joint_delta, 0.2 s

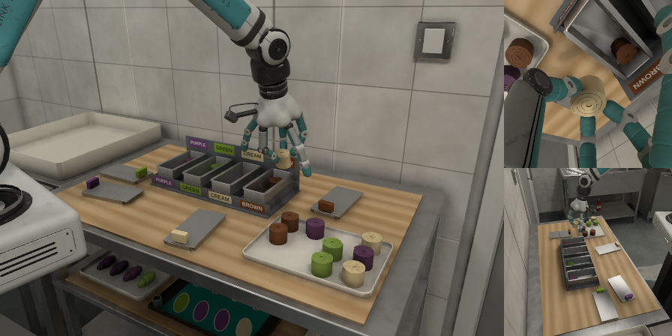R joints 9 26 103 9 38 -15, 642 -67 160, 25 5 -97, 97 -2 25, 32, tips 0 -23 146, 93 -30 143, 14 20 146, -14 19 146, -95 -31 142. Torso joints 713. Base. Camera -31 -641 492, 65 65 -39, 70 -71 -2

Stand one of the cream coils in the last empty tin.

R445484532511442506485t500504498i500500500m498497499r502497499l501501501 B500500500
